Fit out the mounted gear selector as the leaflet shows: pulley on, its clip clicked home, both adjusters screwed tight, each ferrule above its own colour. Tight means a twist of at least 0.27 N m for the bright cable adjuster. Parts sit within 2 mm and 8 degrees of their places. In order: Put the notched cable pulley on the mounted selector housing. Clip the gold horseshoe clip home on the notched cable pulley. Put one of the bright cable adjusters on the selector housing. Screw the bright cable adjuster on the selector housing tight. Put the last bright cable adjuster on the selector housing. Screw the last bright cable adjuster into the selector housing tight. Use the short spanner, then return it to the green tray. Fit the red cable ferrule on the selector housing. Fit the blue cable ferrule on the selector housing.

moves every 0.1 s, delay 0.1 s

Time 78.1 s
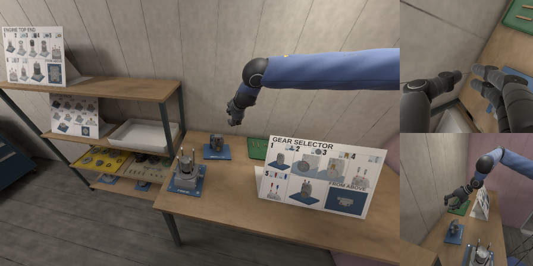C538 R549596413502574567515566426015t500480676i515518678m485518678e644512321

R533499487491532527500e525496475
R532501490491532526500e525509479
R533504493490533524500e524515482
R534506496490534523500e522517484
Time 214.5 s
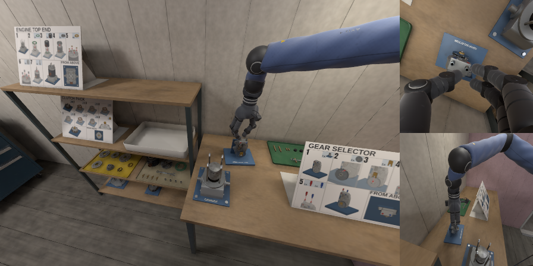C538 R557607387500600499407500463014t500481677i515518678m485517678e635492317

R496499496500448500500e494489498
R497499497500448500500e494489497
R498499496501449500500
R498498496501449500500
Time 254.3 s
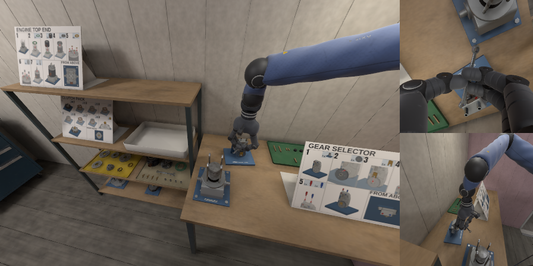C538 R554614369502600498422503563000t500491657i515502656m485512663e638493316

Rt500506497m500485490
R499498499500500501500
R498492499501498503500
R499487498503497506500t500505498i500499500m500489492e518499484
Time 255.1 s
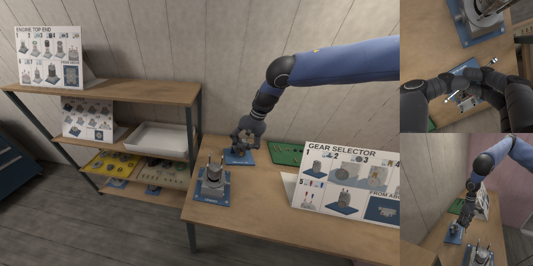C538 R553610368481598508418480553000t500494655i515503656m485509663e652495305

R499500495515490521500e559550449
R497501494516490521500t500505499i500496500m500490492e554554447
R497503494517490521500e550558445
R498504495518491521500e542557446
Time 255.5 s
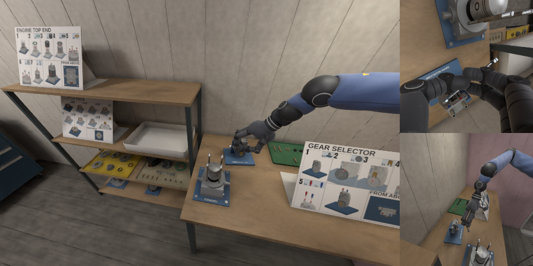C538 R551611366452585523422447533000t500494655i515503656m485509663e675513285

R499506497516493518500e534552453
R500509500511496511500
R500509503505499505500
R499506502
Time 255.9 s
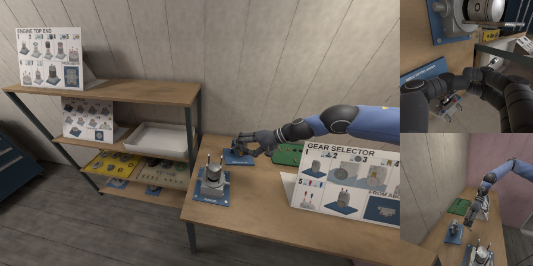C537 R550614366435568532432428515000t500494655i515503657m485509663e687531270

hold
R499499499
hold
R499494500
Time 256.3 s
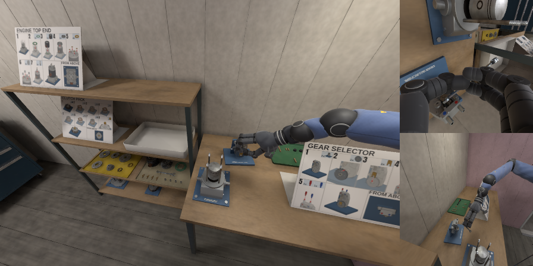C537 R551615366434567532433427515000t500494655i515503657m485509663e688534269

R500483501
R506474505498502496500
R517470513494507490500e491466506
R527472521490510486500e483455515
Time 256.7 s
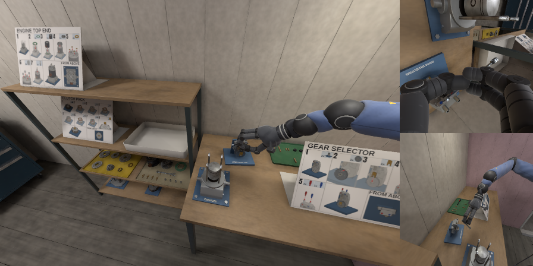C537 R553608368437570533431430518000t500494655i515503657m485509663e687530268

R533475524489512484500
R538480525490513483500
R542489523491513485500
R545497520492512488500e486478511
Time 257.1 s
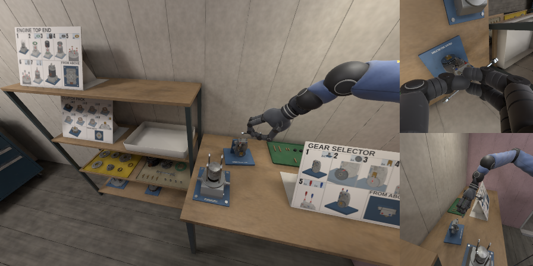C538 R569599378459586531423449540000t500494655i515503657m485509663e681513274

R547505517493511490500e492486506
R546510515494510492500e495494505
R546513514494510493500e497498505
R546513514495510493500e499501504
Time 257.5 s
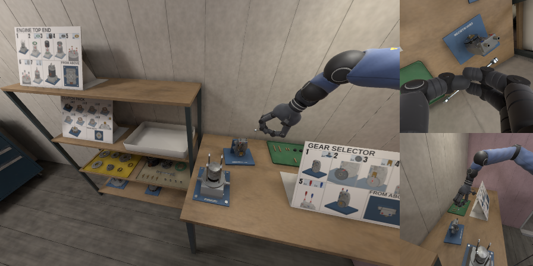C538 R589602386473593527426463555000t500494655i515503657m485509663e677507277

R547514512496510493500e499502504
R547515510496510494500e500504503
R547516507497509494500e502505500
R547519503497508495500e504508498
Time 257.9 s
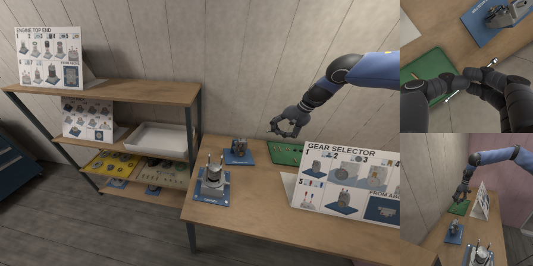C538 R609609391484596524432472567000t500494655i515503657m485509663e677507278

R545521498498507495500e507511494
R543522494499506496500e510513489
R542522490499505497500e512515486
R540523486499505498500e513516483
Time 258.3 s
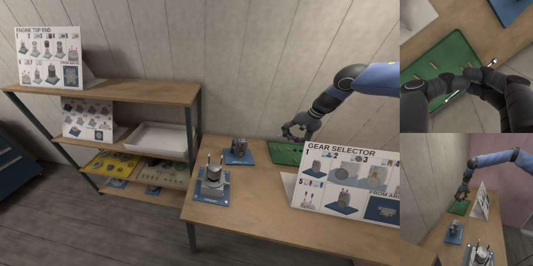C538 R628618390491597522437477574000t500494655i515503657m485509663e679511275

R539524484500504498500e513516481
R537525484500504498500
R534524485500503499500
R528526487500503499500
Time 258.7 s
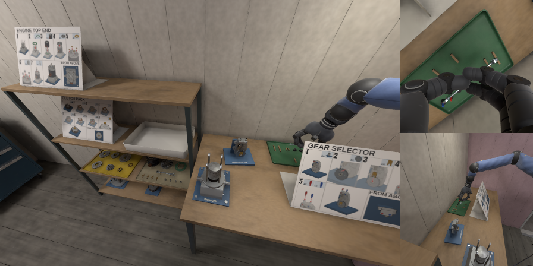C538 R645629384494597522441479578000t500494655i515503657m485509663e685517267

R518525491
R508524494e504512497
R502523496e502510501
R500518497e502510501
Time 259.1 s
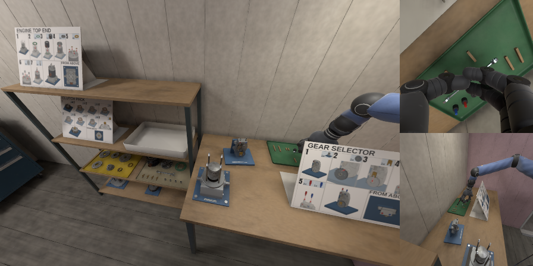C538 R652640380495597522442479579000t500494655i515503657m485509663e688523263

R500509498e501508502
Re501504500
hold
hold
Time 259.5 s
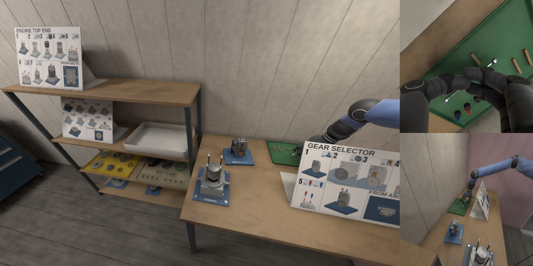C538 R652645380495597522442479579000t500494655i515503657m485509663e688526263

hold
hold
R499498500
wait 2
R499504499
R499510499
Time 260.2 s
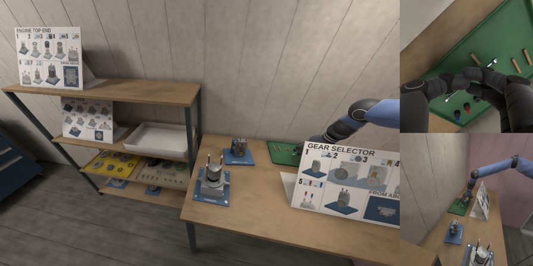C538 R652645380495597522442479579000t500494655i515503657m485509663e688526263

R499512499
R499510499
R499507498
R498504499
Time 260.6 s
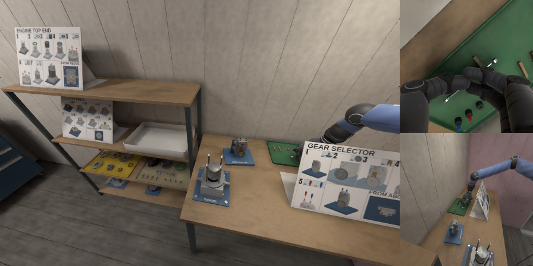C538 R652650380495598522442479579000t500494655i515503657m485509663e688528264

R498502499
hold
hold
hold
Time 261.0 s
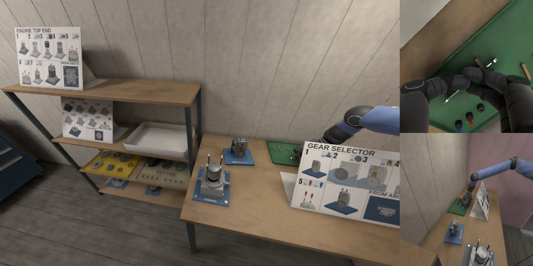C538 R652651380495597522442479579000t500494655i515503657m485509663e688529265

Rt500503499i500498500m500491493
Rt500496501i500505501m500499495
R499498500t500489503i500513503m500507497
Rt500486504i500513503m500510498
Rt500485506i500512503m500509498
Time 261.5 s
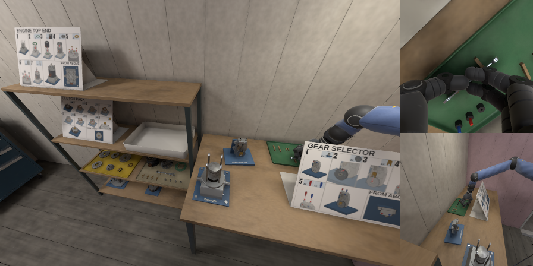C538 R652651380495597522442479579000t500490655i515510658m485513662e688529265

R499498499t500492502
Rt500498500m500502499
Ri500501500
Rt500501500
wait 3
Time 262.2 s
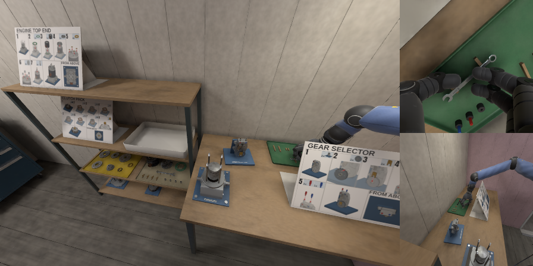C538 R652651380495597522442479579017t500480659i515518660m485519660e688529265

R499497499
R499496499
R499492499e499495500
R499488500500501500500
R498487501498507501500
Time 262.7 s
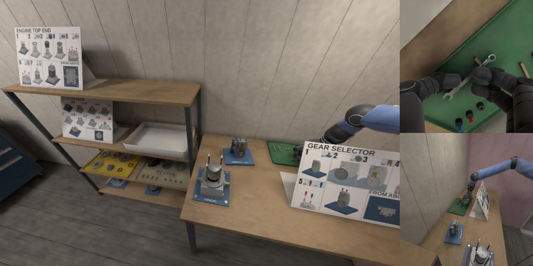C538 R652649380495597522442479579016t500480659i515518660m485519660e688528264

R498492501495516502500
R498495501492524503500
R497497502490528503500
R497497502490530502500e488498527
